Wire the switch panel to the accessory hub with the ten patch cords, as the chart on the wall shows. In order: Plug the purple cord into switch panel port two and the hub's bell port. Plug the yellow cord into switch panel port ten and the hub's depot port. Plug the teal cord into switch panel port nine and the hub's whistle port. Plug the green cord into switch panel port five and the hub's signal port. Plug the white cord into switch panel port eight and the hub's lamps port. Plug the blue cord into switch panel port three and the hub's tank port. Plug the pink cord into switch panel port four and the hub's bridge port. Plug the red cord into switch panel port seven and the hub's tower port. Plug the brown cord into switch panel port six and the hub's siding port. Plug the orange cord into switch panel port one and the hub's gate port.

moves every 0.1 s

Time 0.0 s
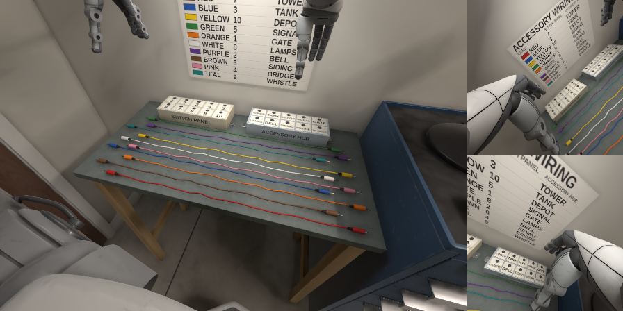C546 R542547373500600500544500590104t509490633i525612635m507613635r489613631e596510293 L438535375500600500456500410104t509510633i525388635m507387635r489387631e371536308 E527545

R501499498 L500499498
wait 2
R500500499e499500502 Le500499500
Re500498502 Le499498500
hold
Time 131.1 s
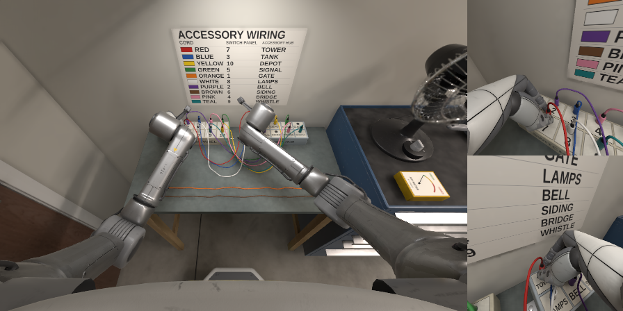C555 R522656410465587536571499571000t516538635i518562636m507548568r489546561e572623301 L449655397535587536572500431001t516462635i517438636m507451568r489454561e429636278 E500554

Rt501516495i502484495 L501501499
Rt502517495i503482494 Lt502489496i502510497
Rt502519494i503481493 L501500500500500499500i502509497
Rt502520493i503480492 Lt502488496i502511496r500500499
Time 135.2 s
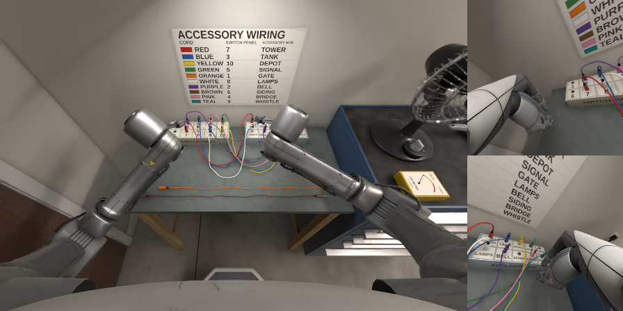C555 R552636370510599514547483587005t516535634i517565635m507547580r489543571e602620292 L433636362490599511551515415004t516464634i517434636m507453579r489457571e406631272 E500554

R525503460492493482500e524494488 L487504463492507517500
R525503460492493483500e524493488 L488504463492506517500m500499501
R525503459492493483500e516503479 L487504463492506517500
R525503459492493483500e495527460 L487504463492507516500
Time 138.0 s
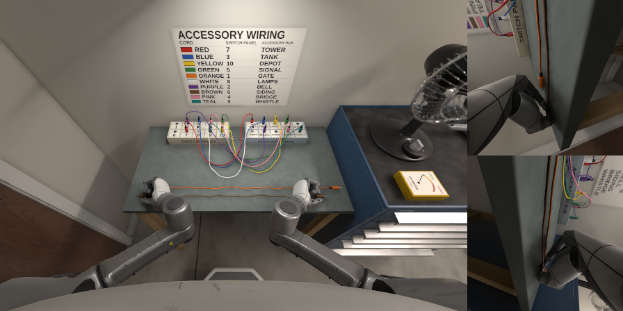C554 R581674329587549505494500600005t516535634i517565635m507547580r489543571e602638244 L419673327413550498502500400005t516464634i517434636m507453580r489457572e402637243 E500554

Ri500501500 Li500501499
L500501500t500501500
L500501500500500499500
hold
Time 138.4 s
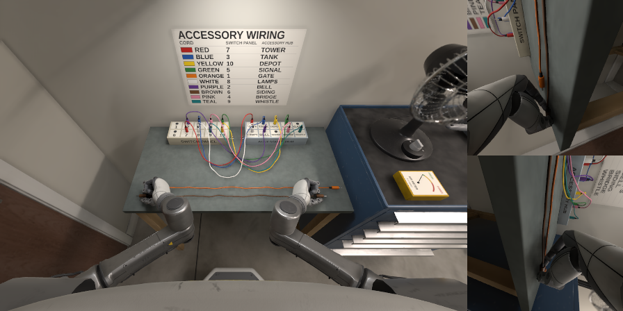C554 R581674329587549505494500600005t516535634i517565635m507547580r489543571e602638244 L419673327413550498502500400006t516465634i517434635m507452581r489457572e402637243 E500554

Rt500501500i500500501 Lt500499500
Rt501504500i501496500 Lt501496500i501504500
hold
Rt501505500i501494500 Lt501496500i501505500
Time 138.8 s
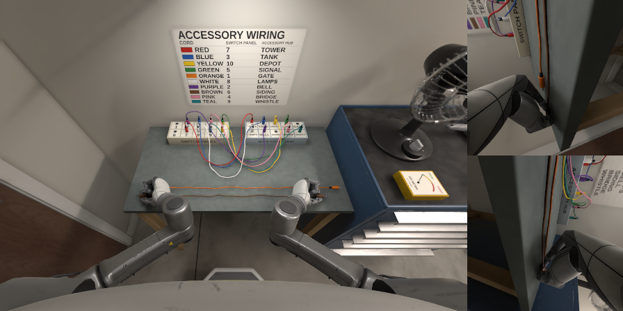C554 R581674329587549506494500600003t516536635i517564636m507547580r489543571e602638244 L419673328413550499502500400004t516464635i517435636m507453580r489457572e402637243 E500554

Rt501506500 Lt501495500i501506500
Rt501506500i501493500 Lt501494500i501507500
Rt501506498i501493498 Lt501494499i501508499
Rt501512496i502487495m500500497r500500497 Lt501496499i501506498
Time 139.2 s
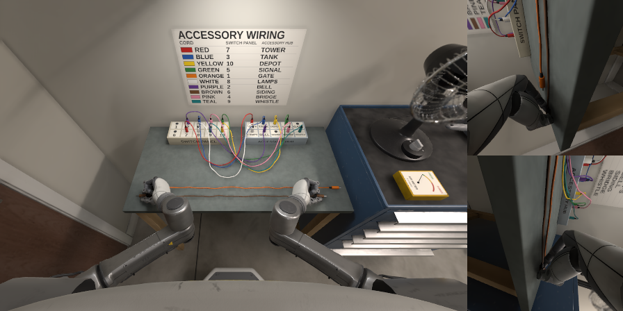C554 R580674330587549505494500600001t516537635i517562637m507547580r489543571e602638244 L419673328413550499502500400002t516462635i517437637m507453580r489457572e402637243 E500554

Rt502518493i503482492 Lt501490497i502512496m500500498r500500498
Rt502519493i503481492m500500496r500500497 Lt502483494i503518493m500500496r500500497
Rt502520493i503481493m500500497r500500497 Lt502480493i504521492r500500497
Rt502520493m500500497r500500497 Lt502481493m500500497r500500497
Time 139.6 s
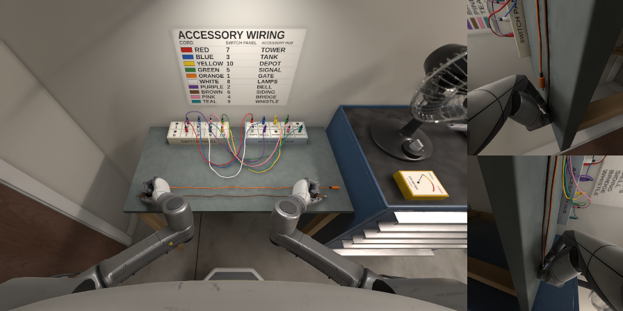C554 R581674330587549505494500600000t516538635i517561636m507547576r489543567e602638244 L419673328413550499502500400000t517461635i517438636m507452577r489457569e402637243 E500554

Rt502520493m500500497r500500497 Lt502481493m500500497r500500497
Rt502519493m500500497r500500497 Lt502482493m500500497r500500497
Rt502519493m500500497r500501497 Lt502482494m500500497r500500497
R500501499t502519493m500500497r500501497 L500502499t502482494m500500497r500499497
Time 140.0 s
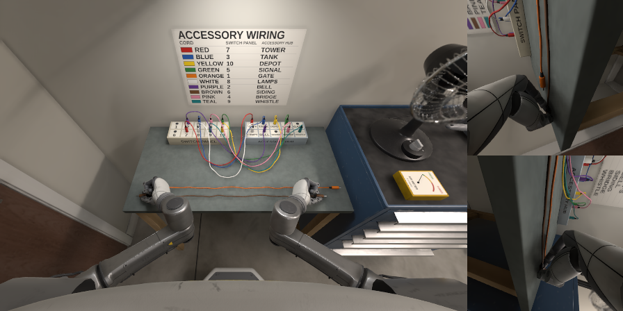C554 R581674330587549506494500600000t517538635i517561636m507547572r489544564e602638244 L419673328413550499502500400000t517460634i518438636m507452574r489457565e402637243 E500554

R499498499t502519493m500500497 L501498499t502482494m500500497r500499497
R496492499500500501500t502519493m500500497r500501498 L501493499t502482494m500500497r500499497
R492482499502501504500t502517495i503483494m500501497 L502482499501499496500t502482494m500500497r500499498
R488473499503503507500t501511497i502488496r499501499 L502471499503497493500t502487496i501515495m500499497r500499498e497498501
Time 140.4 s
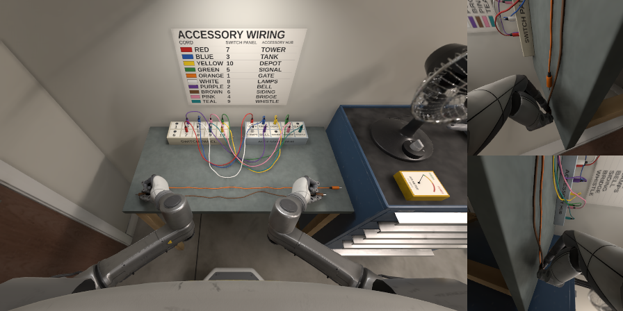C555 R578669329585553505495498600000t516538635i517561636m507548568r489545561e601638243 L420668327416554498503501400000t517461635i519438636m507452569r489455561e402637242 E500554

R485465498504505511500t501511497i502489496m500501499r499502499 L502463499505495489500t501488496i500514495r500498499e498499502
R483461499506507514500t501513496i502488496e478508500 L502458500506494486500t502487496i501515495e508504496
R482460500506507515500t501515495i502486495e465512494 L503457500506493485500t502485495i502517494e523511490
R483460500506507515500t502517494i503484494e461512497 L503457500507493485500t502483494i503519493e533514491
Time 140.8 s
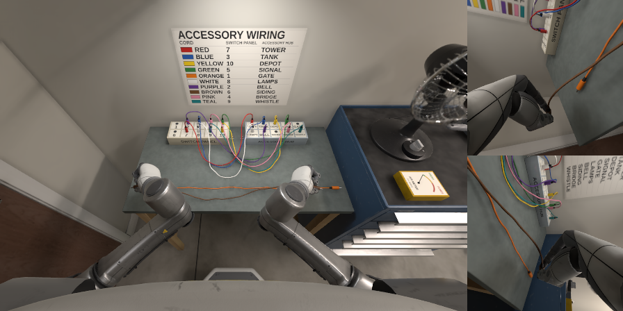C555 R570653329572570502505491599000t516538635i517561636m507549568r488547560e592642243 L421651327429570497513508401000t517461635i517438636m507451568r489454560e405638240 E500554

R484461501507508515500t502518494i503482493e465509508 L503459505507493485500t503481493i503520492e535513502
R484462506507508515500t502520493i504481492e469506519 L504462512507493485500t503481493e539512514
R485469517506507515500t502519493 L506470522506493486500t503481493e535508526
R486475527506507515500t501517495i502484494 L507479531507493486500t503481493
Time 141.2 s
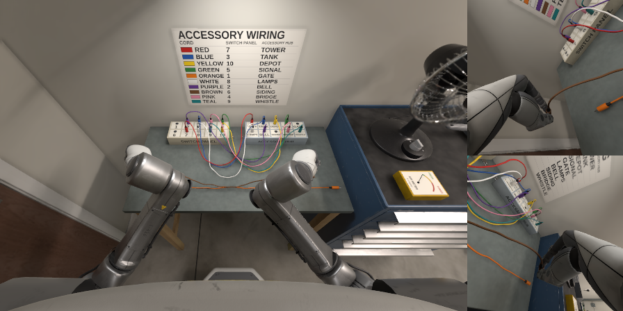C554 R563640333556583503517485597000t517539635i520561636m507549568r488547560e578645250 L423638333445584498524513404000t517461635i517439636m507451568r489454560e421643246 E500554

R489483534507507515500t502515495i500485494 L507487536507493485500t502484495i503517494
R492490537507507515500t501510497i499491497 L506493537507493485500t502486495i502515494e512497533
R494494538507507516500t502512496i502489496 L506495537507494485500t502484495i503517494e508495531
R495495538507507516500t502514496i502487496 L506495537507494485500t503482494i504519493e510494528
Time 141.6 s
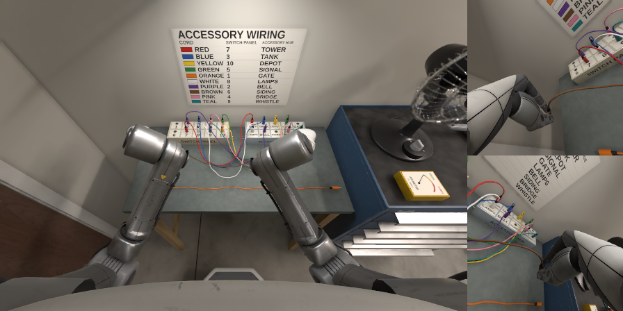C555 R558635350532594506534483593001t516538635i518561636m507549568r488547560e567643261 L427635351469595503538515409000t517461635i517438636m507451568r489454560e428642260 E500554

R495495539507507516500t502516495i502485495 L506495537508493485500t503481493e502492527
R495496540508506515500t502517494i502483494e489493524 L506496538508493485500t503481493i503520492e491489527
R495497540508506515500t503519494i503481493e501492526 L505496538508494484500t503481493e490489526
R496497539508507516500t502519493i503481492e513490528 L505496537507494484500e498491524
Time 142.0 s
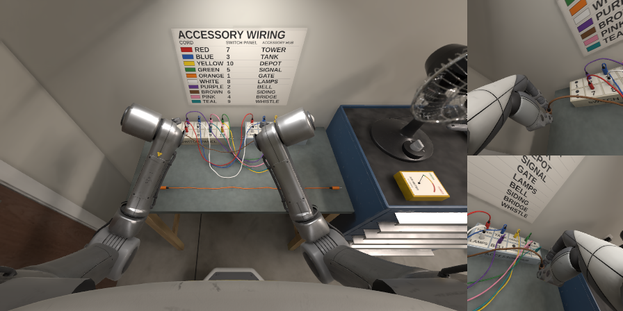C555 R555634366513598511545484588000t517539635i518561636m507549568r488547560e562640272 L430634366488599510549515414000t517461634i521439637m507451568r489454560e427638272 E500554

R496496538507507516500t503519493e518488528 L506497537507493484500e503491522
R497496538507507516500t503519493e519487526 L507497537508493484500e505491520
R497497539508507516500e519486524 L507497537508493485500e498490519
R496500539508507516500e519487522 L506500537508493485500e498491518
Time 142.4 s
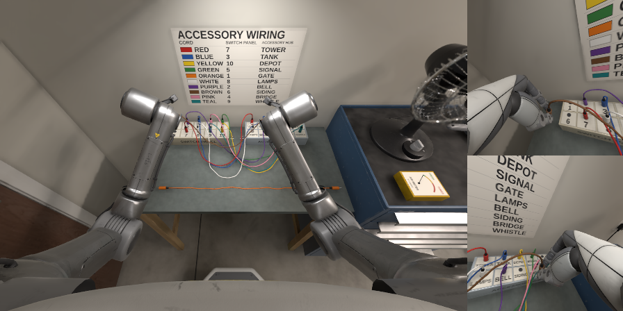C555 R551633386488597522559489580000t517539635i517561636m507549568r488547560e569635284 L433633385512597521562509422000t517461634i521439637m507451568r489454560e427634281 E500554

R495507536507507516500e519489516 L504509533508493484500e500494511
R497517531507507516500e519492509 L504519528508493484500e496498503
R500527520507506515500e517500496 L502528518508494485500t505481494e498504492
R501535509507506514500e508508485 L500534507507495487500t505481494e503509484
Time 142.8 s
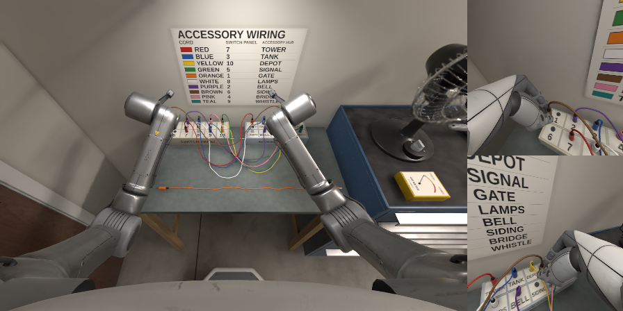C555 R549641398470590532568497573000t517539635i517561636m507549568r488547560e576631288 L435642396531590532570501429000t517461635i521439637m507451568r489454560e427633282 E500554

R502534502505504510500 L499532500505496491500t506481494e499508484
R501528498503502505500 L500526498t506481493e496504489
R501519498 L499519498501499499500t506481493e494502494
R501512499t502517494i503484494 L500512499t506484494i499518493e493500498
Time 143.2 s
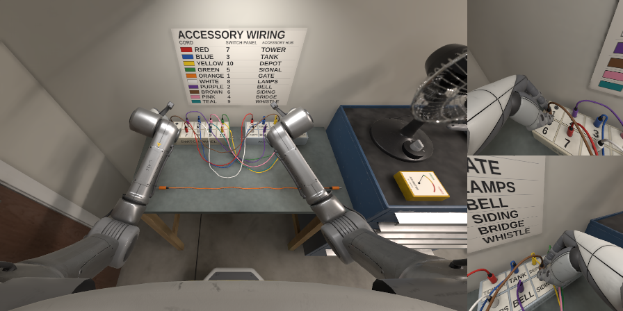C555 R548652399465586536571500571000t517539635i517561636m507549568r488547560e576635282 L435652397535587536572500431000t517460635i520438637m507451568r489454560e426635277 E500554

R501506499t501511496i502488496 L500505499t505489496i498513495
Rt501510497i502490497 Lt504491497i499510496
Rt501510497r500499501 Lt505490497
Rt501510497m500500501 Lt505490497m500500501
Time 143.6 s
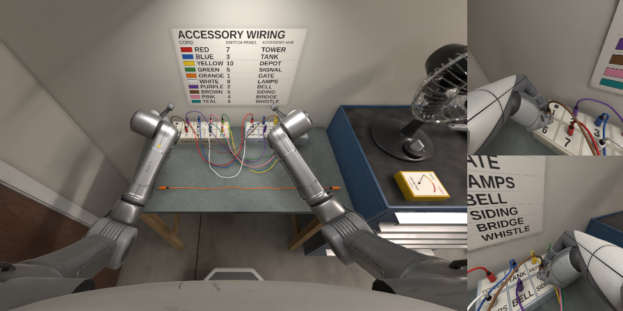C555 R549653399465586536571499571001t516538635i518561636m507549568r488547560e576635282 L435653397535587536572500431001t517462635i517438636m507451568r489454560e425635277 E500554

Rt501510497 Lt505490497
Lt505490497
R501501499 L500500499t505490497
R502502499 L500502500t505490497
R502504499 L500503500t505490497
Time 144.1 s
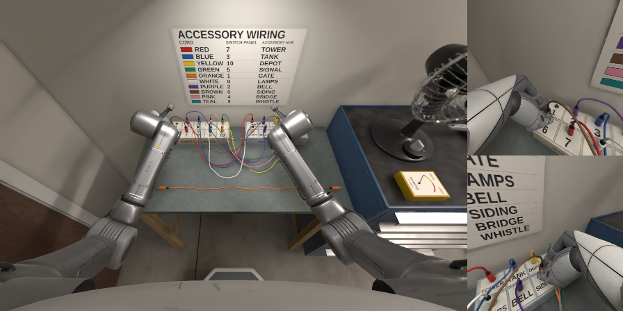C555 R549653399465587536571499571001t516538635i518561636m507548568r489546561e576635281 L435653397535587536572500431000t517461634i517438636m507451569r489454560e425635277 E500554

R501505499 L500504499t505490497
R501507499 L500506499t505490497
R501508499t501512497i501488496 L501506499t505490497
Rt502514496i502486495 L501504499t504490497
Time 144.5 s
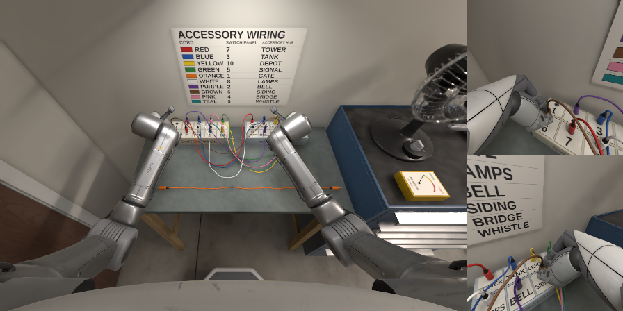C555 R549656399465586536571499571001t516538635i517561636m507548568r489546561e576635281 L435656397535587536572500431000t517461634i517438636m507451569r489454560e425636276 E500554

R501503499t501516495i502485494 Lt505490497i502511497
Rt502517495i503483494 Lt505488497i502513496
Rt502519494i503482493r500501499 Lt505486496i503515495m500500499
R501502500t502522492i504478491 Lt505483494i503519493
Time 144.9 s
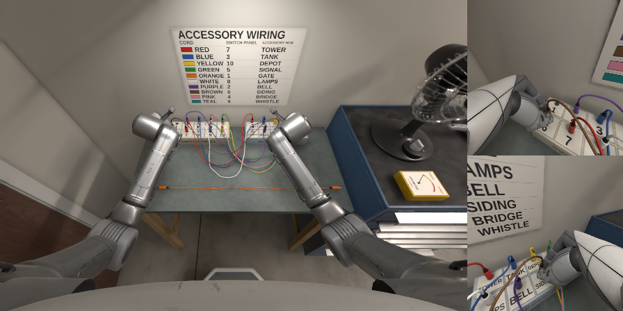C555 R549656399465586536571499571000t517539635i517561636m507548568r488546561e576636281 L435656398535586536572500431000t517461634i517438636m507451568r489454560e425636276 E500554

R501503500t504532485i506468484e503498502 L501502499t506474489i505528487m500501500r500500501
R500504499t504535484i507466482e507498502 L501503499t507466484i507535482m500500501
R500506499t504535484i506465482e505499501 L501505499500500500500r499500500
R500509499t504534484e501500500 L501508499m500500499r500500499
